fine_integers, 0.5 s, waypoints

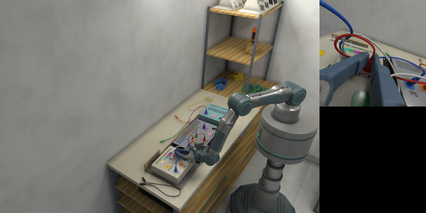R 666 318 95, 92 -28 -27, -29 -96 2, 11. Base. Camera 360 1611 1325, 26 -79 -55, -95 -30 -2
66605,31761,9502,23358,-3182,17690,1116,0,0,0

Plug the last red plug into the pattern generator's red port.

66594,31795,9766,23397,-3240,17714,655,4,-7,0
